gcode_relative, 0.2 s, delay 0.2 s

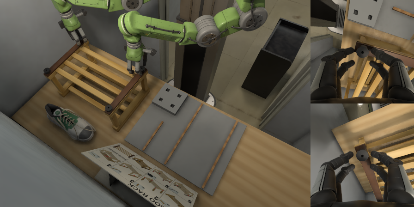R 368 -459 213, 0 0 -100, 29 96 0, 41, tips 18 -28 147, 18 28 147, -18 27 146, -18 -28 147. L 349 -90 214, 0 0 -100, 96 28 0, 40, tips 19 28 147, 18 -28 147, -18 -27 147, -18 27 147. Base. Camera 822 372 1024, -38 -31 -87, -57 82 -4

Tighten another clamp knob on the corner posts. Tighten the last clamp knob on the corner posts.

T1 G91 G1 X-2.7 Y6.6 Z0.1 A0.0 B-0.3 C24.8 S40.9
T2 G91 G1 X4.2 Y6.8 Z0.5 A0.0 B-0.5 C24.5 S40.0
